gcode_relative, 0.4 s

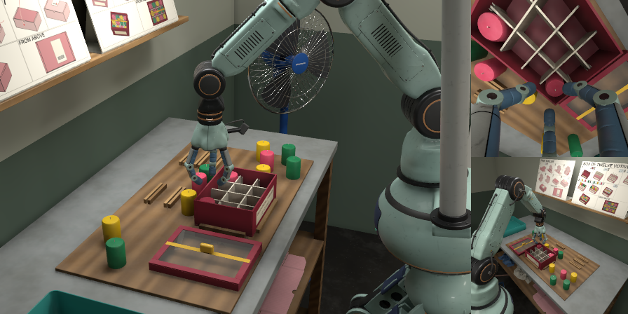R 462 178 130, 1 0 -100, -25 97 0, 44, tips 0 -30 146, 25 15 146, -26 15 146. Base. Camera -13 1304 776, 31 -85 -44, -94 -34 0

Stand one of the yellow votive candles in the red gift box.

G91 G1 X-6.0 Y-85.6 Z7.5 A0.0 B0.0 C0.0 S44.3
